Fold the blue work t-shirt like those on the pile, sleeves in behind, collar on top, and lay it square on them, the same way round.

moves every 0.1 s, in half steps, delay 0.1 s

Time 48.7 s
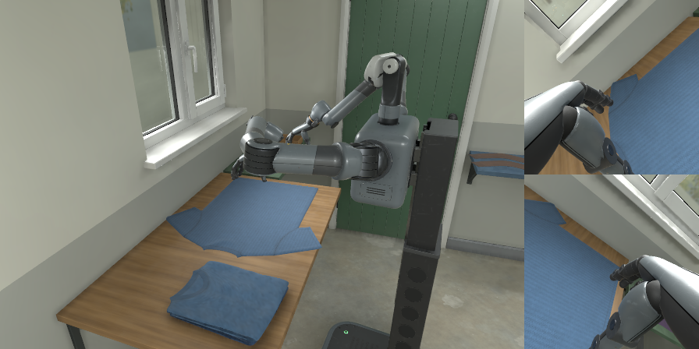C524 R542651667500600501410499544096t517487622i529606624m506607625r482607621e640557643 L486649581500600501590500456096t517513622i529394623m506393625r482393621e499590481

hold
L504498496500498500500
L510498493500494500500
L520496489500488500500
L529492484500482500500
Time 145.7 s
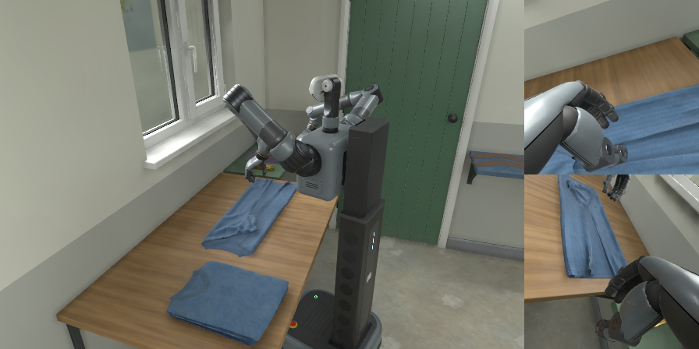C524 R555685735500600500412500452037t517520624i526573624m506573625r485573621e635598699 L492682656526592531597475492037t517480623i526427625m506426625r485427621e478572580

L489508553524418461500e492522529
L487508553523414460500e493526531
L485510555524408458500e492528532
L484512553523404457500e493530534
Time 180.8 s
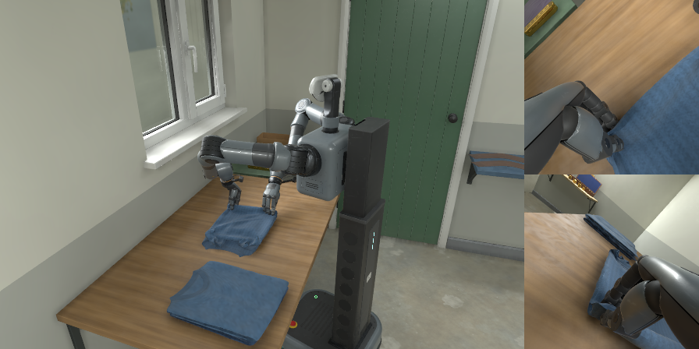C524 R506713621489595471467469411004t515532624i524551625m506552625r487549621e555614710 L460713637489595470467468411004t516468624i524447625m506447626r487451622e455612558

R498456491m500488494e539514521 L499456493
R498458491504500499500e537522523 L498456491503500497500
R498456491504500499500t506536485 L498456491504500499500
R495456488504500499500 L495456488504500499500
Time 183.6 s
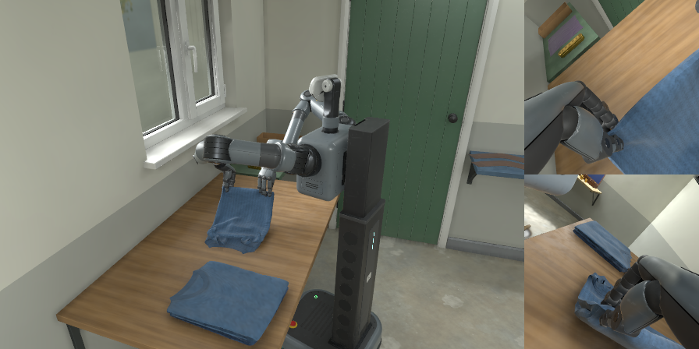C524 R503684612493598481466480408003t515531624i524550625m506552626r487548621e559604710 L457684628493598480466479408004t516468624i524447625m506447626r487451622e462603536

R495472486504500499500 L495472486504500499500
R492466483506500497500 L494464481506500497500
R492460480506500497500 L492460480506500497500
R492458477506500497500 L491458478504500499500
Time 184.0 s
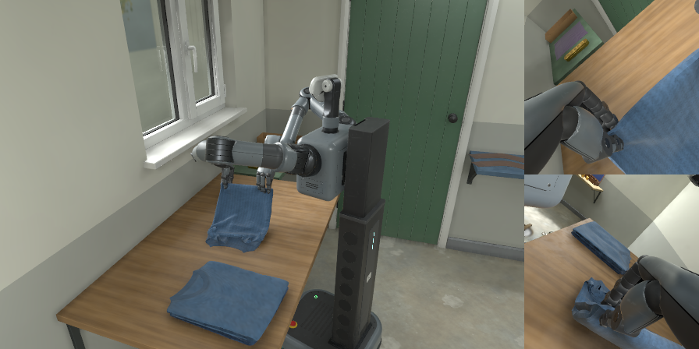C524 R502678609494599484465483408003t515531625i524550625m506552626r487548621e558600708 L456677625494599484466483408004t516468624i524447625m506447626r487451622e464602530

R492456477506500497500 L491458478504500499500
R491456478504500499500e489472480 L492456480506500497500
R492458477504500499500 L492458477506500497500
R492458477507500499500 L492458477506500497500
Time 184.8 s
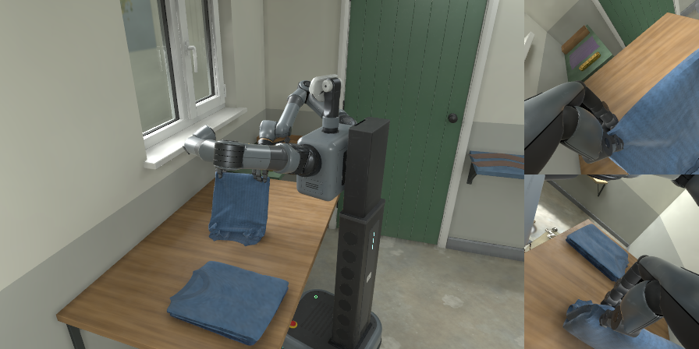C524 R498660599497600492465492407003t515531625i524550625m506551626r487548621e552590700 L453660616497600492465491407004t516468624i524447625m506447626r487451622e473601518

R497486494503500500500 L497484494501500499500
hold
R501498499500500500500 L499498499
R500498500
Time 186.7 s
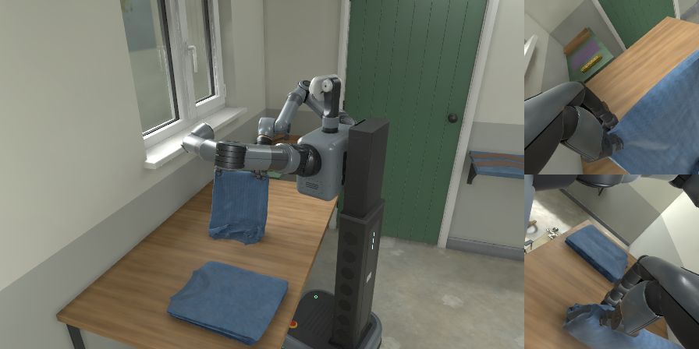C524 R498657598498600493465493407003t515531625i524550625m506551626r487548621e551590698 L452657614498600493465492407004t516468624i524447625m506447626r487451622e474601516

R501486499e500482497 L501486501e503482500
R501476501e501474499 L500474500e501474499
R501466501e500466500 L501466499e501466499
R500456500e500460500 L500456500e501460499
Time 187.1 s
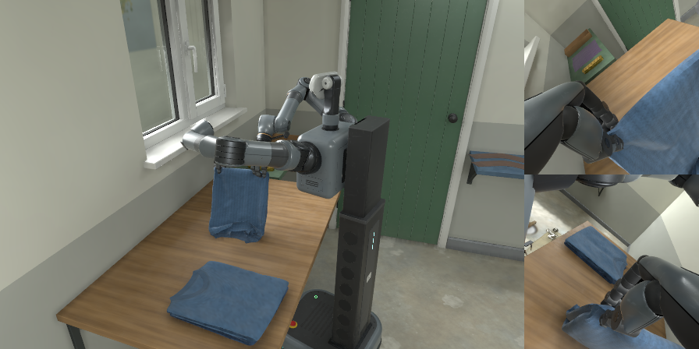C524 R498653598498600493465493407003t515531625i524550625m506551626r487548621e552586698 L452653614498600493465492407004t516468624i524447625m506447626r487451622e474598516

R501448499e501458501 L500448500e501458499
R501450499e501458501 L500450500e501458499
R501456501e500458500 L500458500e501458499
R500460500e500458500 L501460501e500458500
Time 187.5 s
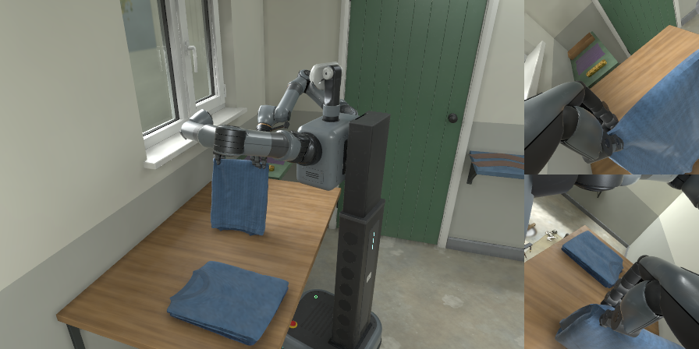C524 R498643598498600493465493406003t515531625i524550625m506551626r487548621e552577698 L452642614498600493465492406004t516468624i524447625m506447626r487451622e474589516

R500460500e500458500 L501460501e500460500
R500460500e500460500 L500460500e501460499
R500458500e500460500 L500460500e501460499
R501460499e500460500 L500460500e501462499
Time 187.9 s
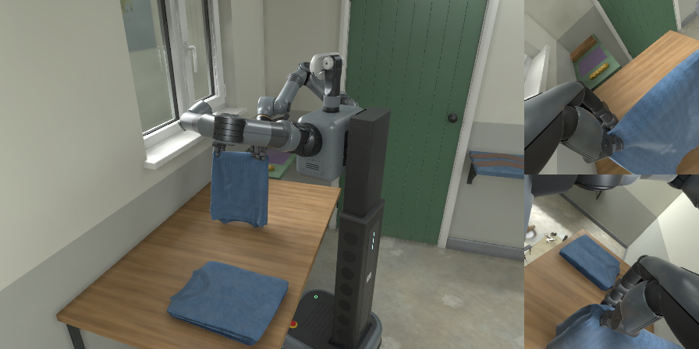C524 R498634598498600493465493406003t515531625i524550625m506551626r487548621e552568698 L452634615498600493465492407004t516468624i524447625m506447626r487451622e474580516

R503464500e500462500 L500464500e501462499
R501462501e500462500 L500462500e501462499
R500462500e500462500 L500462500e501462499
R500462500e500462500 L500462500e501464499
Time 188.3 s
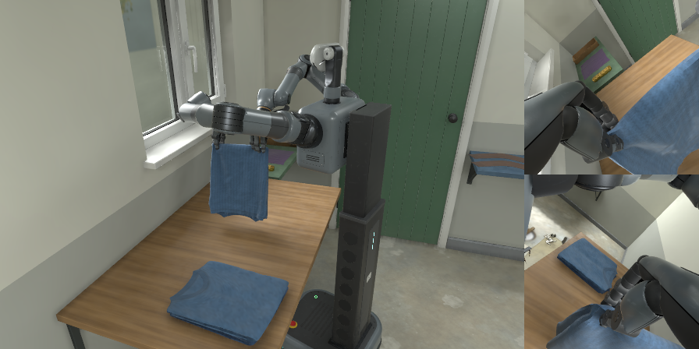C524 R498626598498600493465493406003t515531625i524550625m506551626r487548621e552560698 L452626614498600493465492407004t516468624i524447625m506447626r487451622e474571516

R501464499e500464500 L500462500e500464500
R501464499e500464500 L500464500e500464500
R503466500e500464500 L501466501e500464500
R501464501e500462500 L501464501e501464499
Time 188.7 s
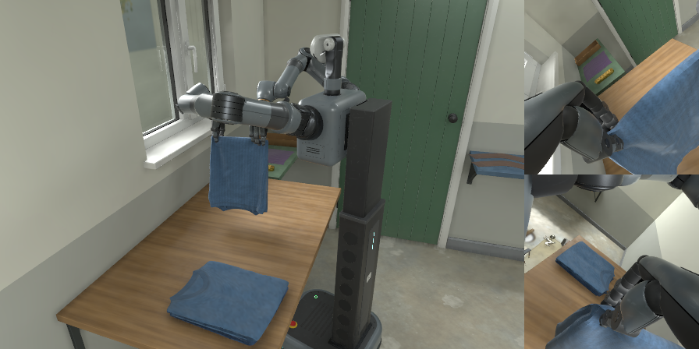C524 R498617598498600493465493406003t515531625i524550625m506551626r487548621e552552698 L452617614498600493465492406004t516468624i524447625m506447626r487451622e474563516

R500464500e500462500 L500462500e500464497
R500464500e497462500 L500462500e501462499
R500468500e497462500 L501468499e500462500
R500476500e499466499 L501478499e500466500
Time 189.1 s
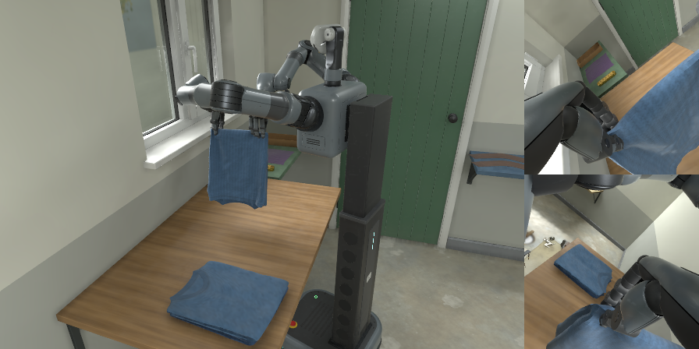C524 R498609598498600493465493407003t515531625i524550625m506551626r487548621e552543698 L452609615498600493465492406004t516468624i524447625m506447626r487451622e474555516

R503488500e499480499 L500488500e500482500
hold
R500498500
hold
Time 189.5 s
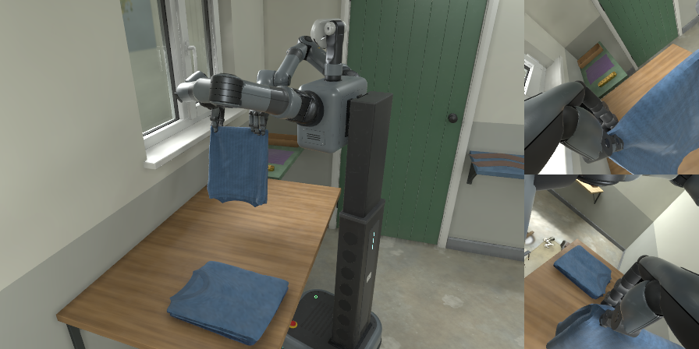C524 R498608598498600494465493406003t515531625i524550625m506551626r487548621e551539698 L452607614498600493465492407004t516468624i524447625m506447626r487451622e474551516

hold
hold
hold
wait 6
B498500500
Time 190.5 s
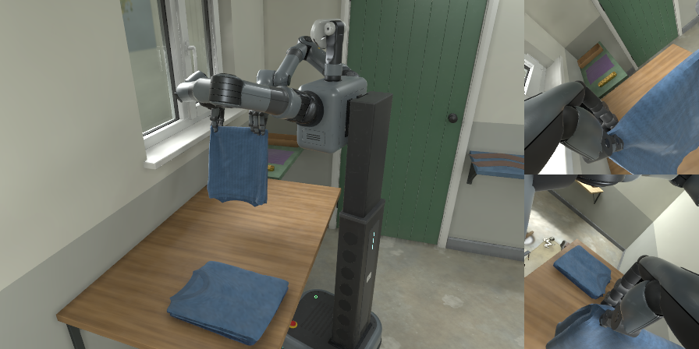C524 R498607598498600493465493406003t515531625i524550625m506551626r487548621e551539698 L452607614498600493465492407004t516468624i524447625m506447626r487451622e474551516

B489500500
B476500500
L509496495501500501500 B462500500
B451500500
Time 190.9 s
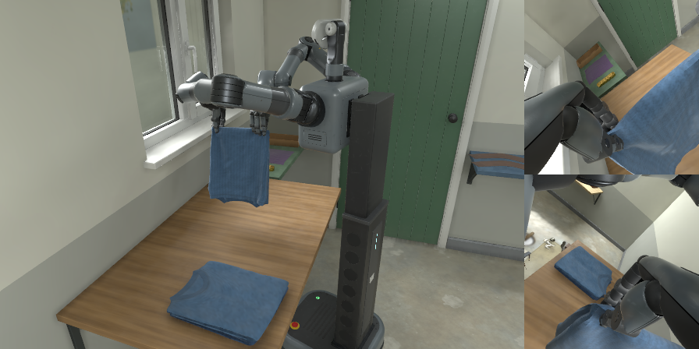C524 R500608596498600493465493407003t515531625i524550625m506551626r487548621e555539695 L454608613498600492465492407004t516468624i524447625m506447626r487451622e478551513

B444500500
B441500500
B442500500
B446500500
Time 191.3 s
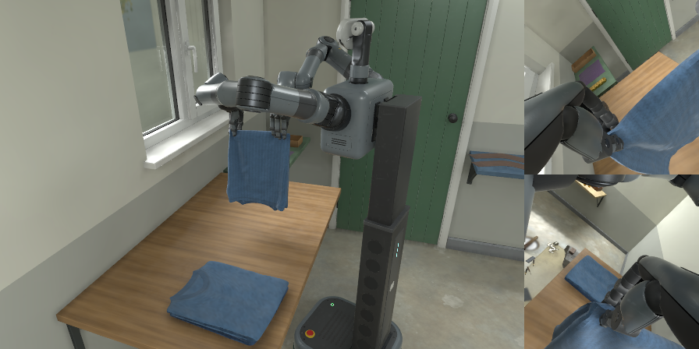C524 R521607581497600494465493406003t515531625i524550625m506551626r487548621e574539681 L476607597497600493465493406004t516468624i524447625m506447626r487451622e497551499

B455500500
B466500500
B479500500
B492500501
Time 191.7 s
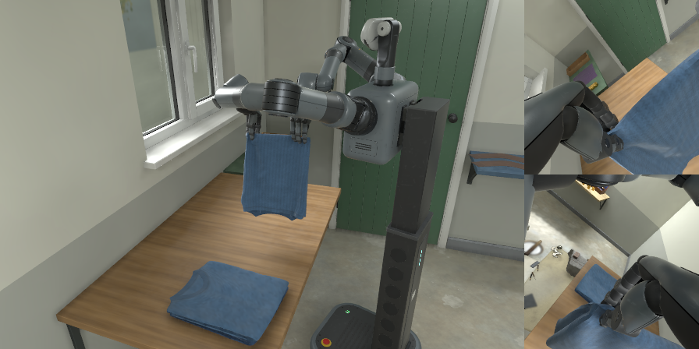C524 R538607568497600494465493406003t515531625i524550625m506551626r487548621e591539669 L492607585497600493465493406004t516468624i524447625m506447626r487451622e513551487

B500500506
B502500515
B501500526
B500500536
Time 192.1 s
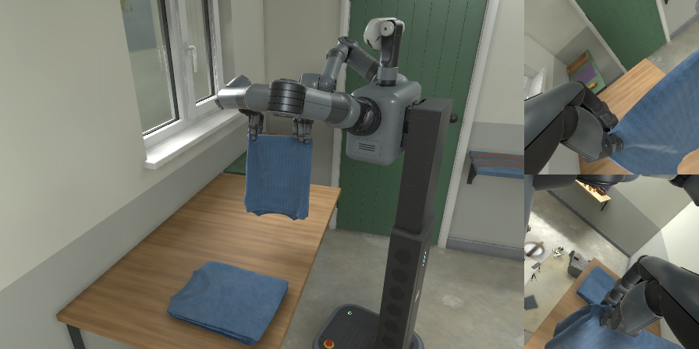C524 R538607567498600493467493406003t515531625i524550625m506551626r487548621e590539667 L492607583497600493467492406004t516468624i524447625m506447626r487451622e516551484

L506496489 B499500544
L505496490 B499500551
B500500557
R499500501 B501500563
